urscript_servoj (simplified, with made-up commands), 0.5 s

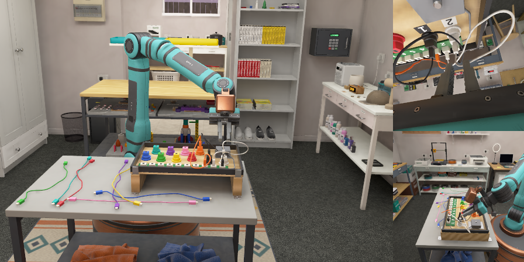R joints -71 -3 112 -57 45 81, 409 588 159, 74 31 -60, -38 92 0, 18. Camera 1610 1023 568, -87 -39 -29, -42 91 2
servoj([-1.2316, -0.0471, 1.9571, -0.9873, 0.7893, 1.4126])
rq_move(214)

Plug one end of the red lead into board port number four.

servoj([-1.2192, -0.0275, 1.9723, -1.0148, 0.7611, 1.4448])
